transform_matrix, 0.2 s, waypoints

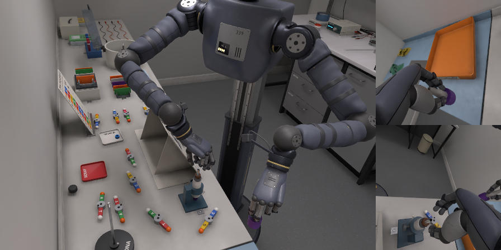R 408 88 193, 0 0 -100, -38 92 0, 31, tips 15 23 124, 24 70 126, 6 70 125, -10 40 66, -21 39 59. L 504 349 237, 0 0 -100, -99 -16 0, 10, tips 15 -33 124, 23 -58 126, 6 -58 125, -10 -42 56, -22 -42 51. Base. Camera 1081 496 902, -68 -47 -57, -60 80 6
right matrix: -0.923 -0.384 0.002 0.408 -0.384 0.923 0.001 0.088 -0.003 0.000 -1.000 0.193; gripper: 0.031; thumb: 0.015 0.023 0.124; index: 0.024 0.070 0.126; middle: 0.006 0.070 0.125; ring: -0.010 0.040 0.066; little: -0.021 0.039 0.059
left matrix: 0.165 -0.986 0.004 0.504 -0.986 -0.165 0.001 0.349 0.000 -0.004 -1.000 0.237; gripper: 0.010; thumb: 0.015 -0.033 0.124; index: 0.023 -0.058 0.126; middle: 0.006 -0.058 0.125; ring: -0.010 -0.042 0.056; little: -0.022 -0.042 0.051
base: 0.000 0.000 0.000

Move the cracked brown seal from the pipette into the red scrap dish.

right matrix: -0.923 -0.384 0.002 0.407 -0.384 0.923 0.001 0.087 -0.002 0.000 -1.000 0.174; ring: -0.010 0.041 0.066
left gripper: 0.000; thumb: 0.015 -0.046 0.120; index: 0.022 -0.051 0.123; middle: 0.005 -0.052 0.122; ring: -0.011 -0.043 0.056
